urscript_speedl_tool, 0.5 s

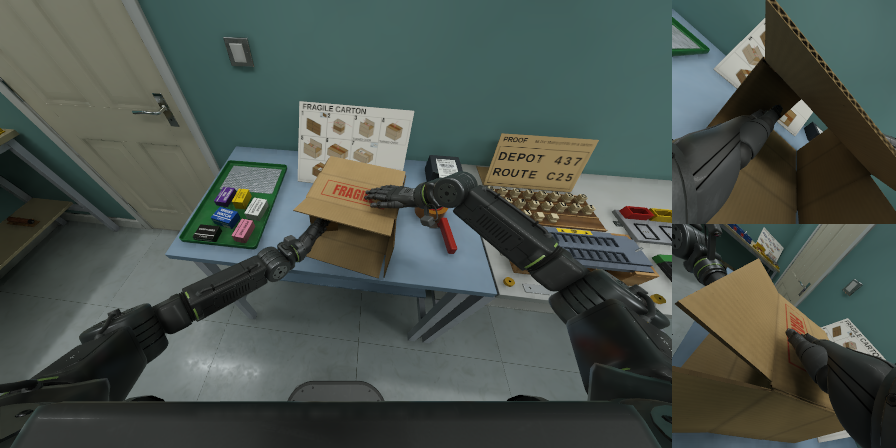R 154 516 432, -11 99 8, -78 -13 61, 25, tips 47 87 62, 22 120 81, 1 130 84, -15 122 82, -34 103 71. L 4 555 401, 99 9 9, 11 -17 -98, 24, tips 47 -87 63, 22 -120 81, 1 -127 88, -15 -120 84, -34 -104 71. Base. Head 0 52. Camera 1529, 0 79 61, 100 0 0

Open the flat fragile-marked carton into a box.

speedl(in_tool([-0.001, -0.003, 0.000, 0.00, 0.00, 0.00]), a=5) # right
rq_move(223) # right
set_thumb([0.000, 0.000, 0.000]) # right
set_index([0.000, 0.000, 0.000]) # right
set_middle([0.006, -0.001, -0.001]) # right
set_ring([0.000, 0.000, 0.000]) # right
set_little([0.000, 0.000, 0.000]) # right
speedl(in_tool([-0.008, -0.010, -0.016, 0.18, 0.00, -0.03]), a=5) # left
rq_move(172) # left
set_thumb([0.000, 0.000, 0.000]) # left
set_index([0.000, 0.000, 0.000]) # left
set_middle([0.004, -0.006, -0.009]) # left
set_ring([0.000, 0.000, 0.000]) # left
set_little([0.000, 0.000, 0.000]) # left
set_base([0.000, 0.000, 0.000])
set_head([0.00, 0.00])
